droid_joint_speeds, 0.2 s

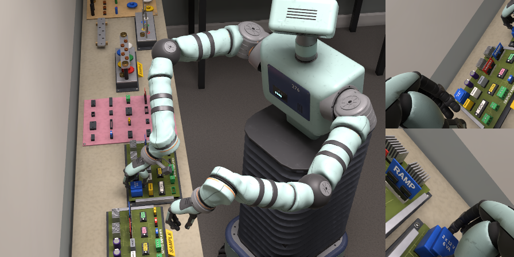R joints 106 38 -108 82 -137 79 -95, 629 -121 852, -1 -2 -100, 87 -49 0, 20, tips 12 17 104, 13 61 105, 5 38 53. L joints 81 41 -23 60 101 -102 11, 681 201 1024, 0 0 -100, -71 70 0, 10, tips 13 -28 105, 18 -51 105, 4 -51 106. Torso joints 194. Base. Camera 1195 930 2160, -45 -59 -67, -80 60 0

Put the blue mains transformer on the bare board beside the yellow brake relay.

[0.00, 0.00, 0.00, 0.00, 0.00, 0.00, 0.00, 0.73, 0.000, -0.017, 0.001, -0.001, 0.019, 0.001, 0.000, 0.000, 0.000, 0.00, 0.00, 0.00, 0.00, 0.00, 0.00, 0.00, 0.88, 0.000, 0.000, 0.000, 0.000, 0.000, 0.000, 0.000, 0.000, 0.000, 0.000, 0.000, 0.000, 0.00]
